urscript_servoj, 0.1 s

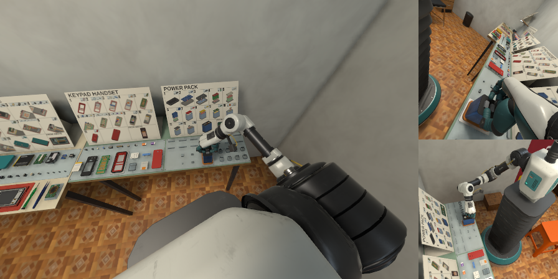R joints 1 34 100 -112 80 120, 369 -200 897, 0 3 -100, 41 91 3, 10, tips 17 29 106, 18 64 107, 6 44 71, -10 40 63, -21 39 57. Torso joints 414. Base. Head -29 54. Camera 58 -39 1506, 50 -28 -82, -48 -88 0
servoj([0.0191, 0.5981, 1.7455, -1.9518, 1.3895, 2.0886])
rq_move(228)
set_thumb([0.017, 0.029, 0.106])
set_index([0.018, 0.064, 0.107])
set_middle([0.006, 0.044, 0.071])
set_ring([-0.010, 0.040, 0.063])
set_little([-0.021, 0.039, 0.057])
set_torso([0.414])
set_base([0.000, 0.000, 0.0000])
set_head([-0.5003, 0.9500])

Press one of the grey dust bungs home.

servoj([0.0392, 0.6264, 1.7862, -1.9297, 1.4148, 2.1402])
rq_move(222)
set_thumb([0.017, 0.027, 0.107])
set_index([0.017, 0.067, 0.108])
set_middle([0.006, 0.043, 0.073])
set_ring([-0.010, 0.040, 0.065])
set_little([-0.021, 0.039, 0.059])
set_base([0.000, 0.000, -0.0001])
set_head([-0.4975, 0.9507])
